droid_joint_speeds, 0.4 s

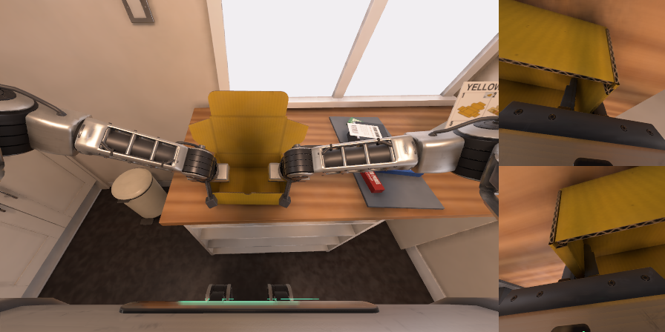R joints 74 35 -107 111 41 -70 92, 435 -111 831, 42 -1 -91, 1 100 0, 9. L joints 85 31 -121 112 44 -62 99, 435 114 831, 43 -1 -90, 1 100 0, 19. Torso joints 442. Base. Head 0 52. Camera 114 0 1308, 62 0 -79, 0 -100 0

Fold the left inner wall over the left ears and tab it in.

[0.00, 0.00, 0.00, 0.00, 0.00, 0.00, 0.00, 0.94, 0.00, 0.01, 0.00, 0.00, -0.01, 0.00, 0.00, 0.84, 0.000, 0.000, 0.000, 0.000, 0.00, 0.00]
